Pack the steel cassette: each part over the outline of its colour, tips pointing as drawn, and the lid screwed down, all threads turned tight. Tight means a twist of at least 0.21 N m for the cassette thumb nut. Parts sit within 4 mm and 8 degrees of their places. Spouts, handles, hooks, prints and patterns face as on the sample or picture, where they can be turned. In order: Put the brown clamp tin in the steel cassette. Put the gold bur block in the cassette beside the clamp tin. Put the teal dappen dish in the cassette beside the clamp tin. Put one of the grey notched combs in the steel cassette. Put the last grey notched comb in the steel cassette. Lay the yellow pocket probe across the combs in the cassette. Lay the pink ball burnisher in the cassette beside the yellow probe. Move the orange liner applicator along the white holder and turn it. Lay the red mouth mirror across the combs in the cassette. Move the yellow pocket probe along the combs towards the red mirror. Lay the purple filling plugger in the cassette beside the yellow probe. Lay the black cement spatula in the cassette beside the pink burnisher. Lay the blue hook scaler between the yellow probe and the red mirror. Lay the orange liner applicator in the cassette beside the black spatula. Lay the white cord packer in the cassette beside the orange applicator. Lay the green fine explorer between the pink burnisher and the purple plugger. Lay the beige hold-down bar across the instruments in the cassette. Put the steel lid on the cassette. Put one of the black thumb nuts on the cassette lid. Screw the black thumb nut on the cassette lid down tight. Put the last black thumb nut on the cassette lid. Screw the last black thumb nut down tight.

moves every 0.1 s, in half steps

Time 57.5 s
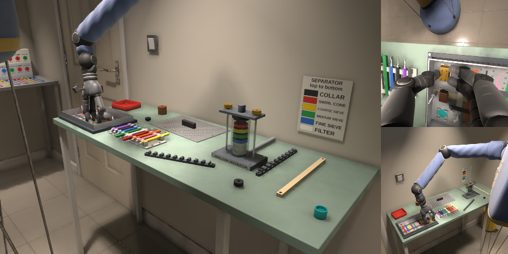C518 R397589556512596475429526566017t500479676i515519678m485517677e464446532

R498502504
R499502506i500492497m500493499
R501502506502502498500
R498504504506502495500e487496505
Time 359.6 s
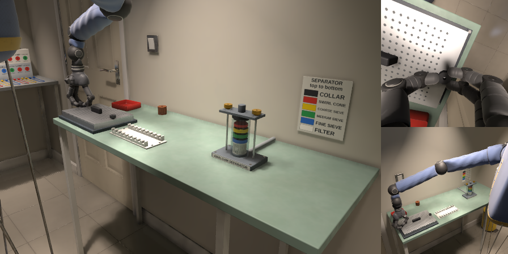C518 R362587613500600500413500549014t500478658i515515660m485513660e432472534

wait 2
Rt500508496i500492496m500493496
Rt500502499i500498499m500498499
Rt500499500i500501500m500501500
Rt500498500i500502500m500502500
R498498498t500497500i500503500m500503500
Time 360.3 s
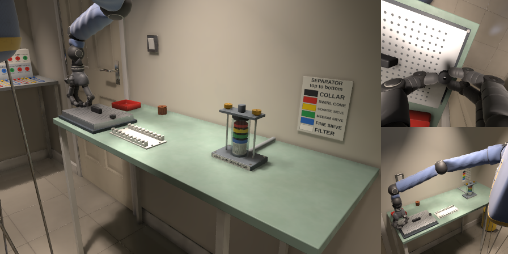C518 R362587613499600500413499549018t500476659i515518661m485516661e432471535

R498498498t500495499i500506499m500506499
Rt500492500i500511499m500513499
Rt500497500i500510499m500510499
Ri500505500m500506500
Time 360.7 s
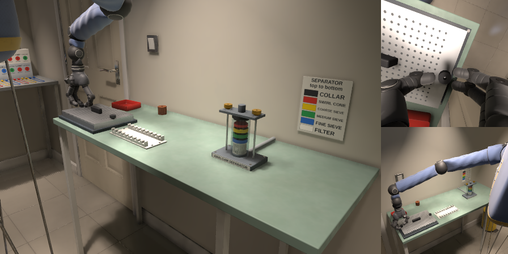C518 R362587613499600500413499549035t500470658i515528660m485527660e432471535

Ri500501500m500501500
R498498496500494500500
R498498496500474500500i500499500
R498496498500448500500
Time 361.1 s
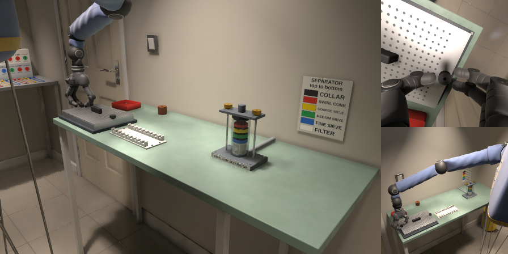C518 R362587613499600500407499537034t500471658i515528660m485527660e432471535

R498496498500424500500
R498496498500412500500
R498496498500422500500
R498496498502444500500e487480509
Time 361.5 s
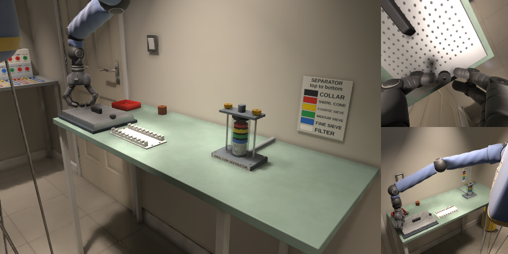C518 R362587613499600500401499486034t500471658i515527660m485527660e431466536

R500496498502472500500
R500496498500492500500
hold
hold
Rt500505500i500496500m500495500
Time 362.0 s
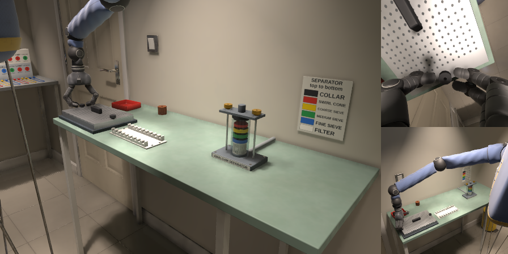C518 R362587613499600500404499473034t500471658i515527660m485527660e431464537

hold
Ri500496500m500495500
Rt500503500i500496500m500495500
Ri500496500m500495500
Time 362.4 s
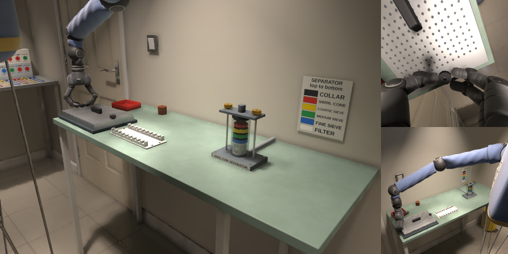C518 R362587613499600500404499473024t500476658i515523660m485522660e431464537

Rt500503500i500496500m500495500
Rt500498500i500496500m500495500
Ri500496500m500495500
Ri500496500m500501500
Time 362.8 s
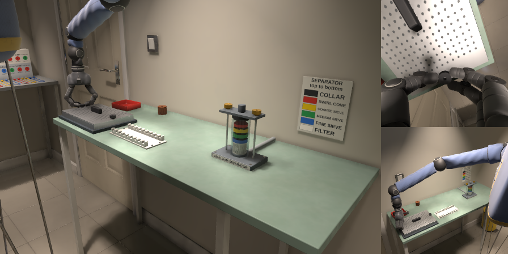C518 R362587613499600500404499473019t500476658i515518660m485517660e431464537

Rt500504499i500499500m500498499
Rt500508497i500497498m500496497
hold
Rt500507497i500495497m500494497
Rt500507497i500494497m500493497
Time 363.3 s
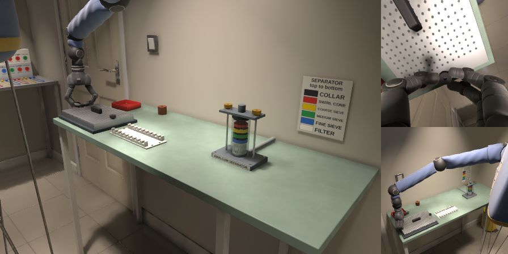C518 R362587613499600500404499473016t500479658i515517659m485516659e431464537

R498496498500504500500
R498496498500518500500t500509496i500493497m500492497
R498496498500532500500m500491497
R498496498500540500500t500510495i500492497m500490496
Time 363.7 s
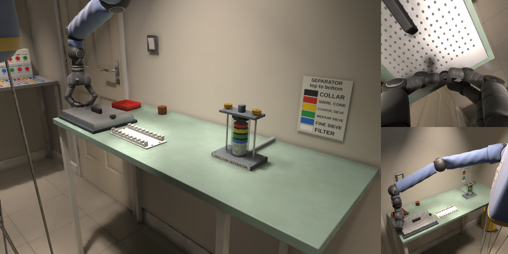C518 R362587613499600500401499485015t500479658i515517659m485516660e432465536

R498496498500546500500t500512494i500491496m500489495
R498498498500550498500i500490496
R498498498500550498500
R498496498500550500500m500489495
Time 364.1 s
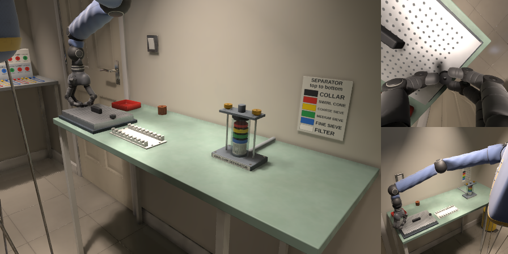C518 R362587613500600500401500516015t500479658i515516659m485516660e432469535

R498496498500548500500
R498498498500542500500
R498498498500534500500
R498498498500520500500
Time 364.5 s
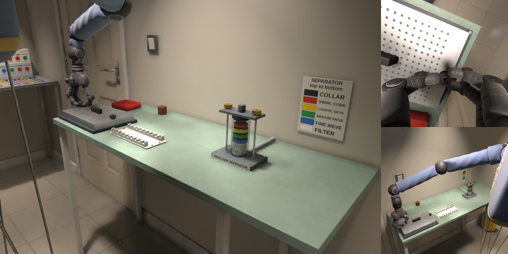C518 R362587612499600500412499548015t500479658i515516660m485516660e432472534

hold
hold
R498498500500538498500e484496504
R498498500500572498500e484494504
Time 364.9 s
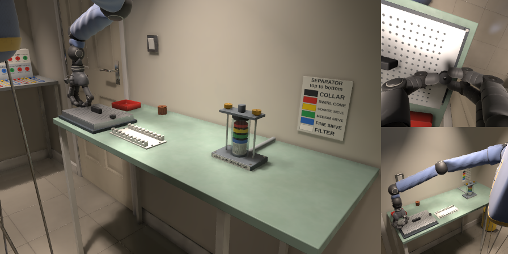C518 R362587612499600500419499558015t500479658i515516660m485516660e432471534

R498498500500586500500
R498498500500582500500e490498501
R500498500500554500500
Rt500513493i500495497m500486493
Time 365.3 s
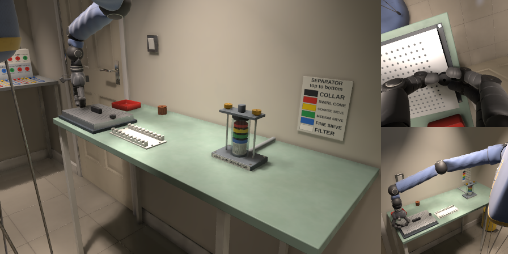C518 R361587612500600501458499591014t500478658i515512659m485517660e432471535

R502496500498506500500
hold
R502496502500502500500
R504496502500504500500
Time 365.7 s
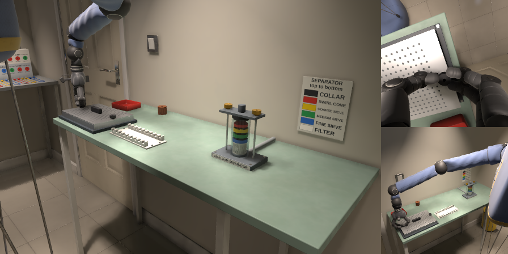C518 R361587612500600500460500592014t500478658i515512659m485517660e431471535

R504496500500522500500
R504496502500542500500e492506499
R502496502500552500500e490494503
R502496500500550500500
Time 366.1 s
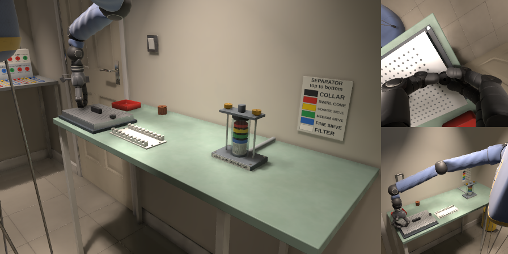C518 R362587612500600500483500599013t500479658i515512659m485516660e432471535

R502496500500534500500e490498503
hold
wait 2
Rt500507497i500499499m500493497
Rt500499500i500499500m500499500
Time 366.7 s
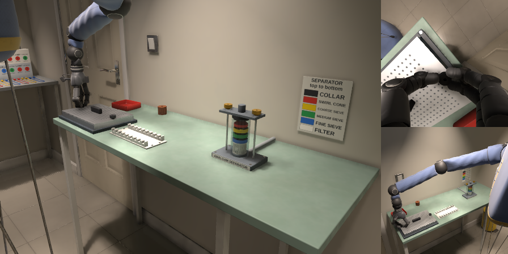C518 R361587612500600500496500600014t500478658i515512659m485518660e432470535

Rt500498500i500502500m500501500
Rt500498500i500503500m500502500
Rt500497500i500505500m500503500
Rt500493501i500512500m500508500
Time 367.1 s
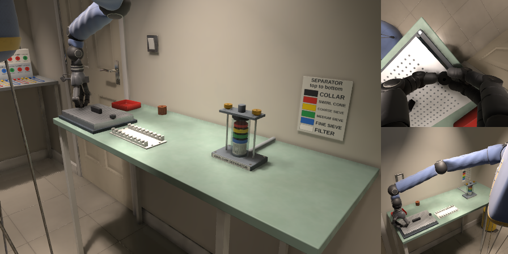C518 R362587613500600500497500600021t500474659i515515659m485520660e432470535

Rt500491500i500514500m500509500
Rt500496500i500516500
Rt500501500i500507501m500503500
Rt500502500i500501501
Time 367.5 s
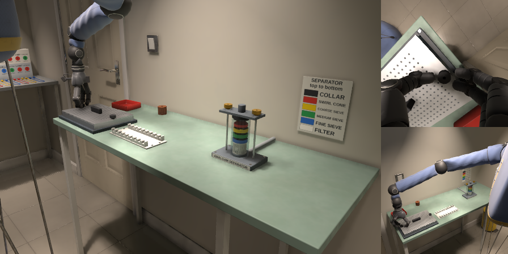C518 R362587613500600500498500600038t500469659i515530660m485528660e432470535

Rt500502500
hold
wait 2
R498486498t500499500
R498474498
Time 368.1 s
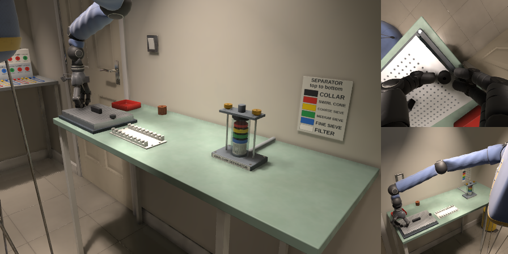C518 R362586613500600500498500600035t500470659i515528660m485528660e432470535

R498458498
R498448498t500496500i500504500m500504500e501462512
R498434498t500492504i500512509m500513509e502436518
R500424498t500488513i500511514m500512513e504418520
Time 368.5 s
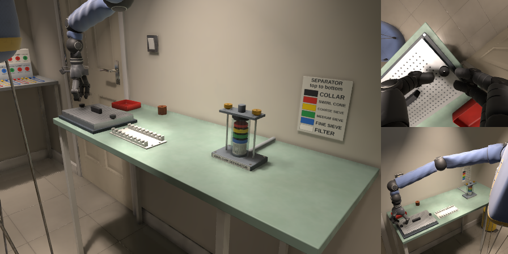C518 R362576613500600501498499600044t500466660i515533663m485533663e435461537

R500418498t500487515m500508511e504414518
R498422498i500503506m500503506e499414514
R498438498498500500500t500494505i500505504m500504504e493426511
R498458498t500498502m500504503e489444507
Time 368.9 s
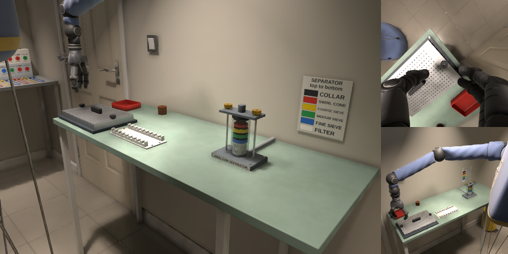C518 R362560613500600501498499600068t500453675i515543675m485543675e437443540

R498478498t500501500e485474508
Rt500503499
Rt500502499
Rt500500499
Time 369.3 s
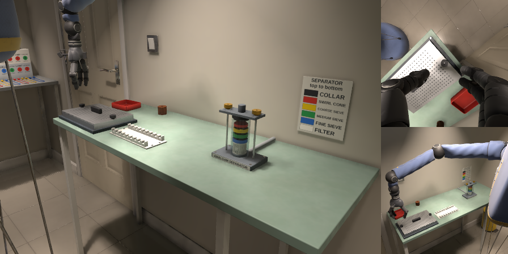C518 R362558613500600500498500600069t500454675i515546677m485546677e437439540

Rt500499500
hold
hold
hold
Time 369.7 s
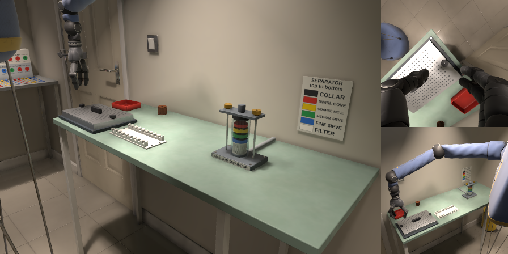C518 R362558613500600500498500600070t500453675i515546677m485546677e437439540

hold
hold
hold
hold
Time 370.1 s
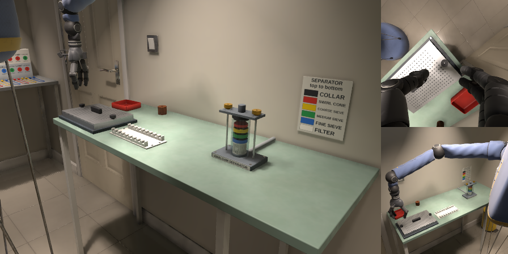C518 R362558613500600500498500600070t500453675i515546677m485546677e437439540

done
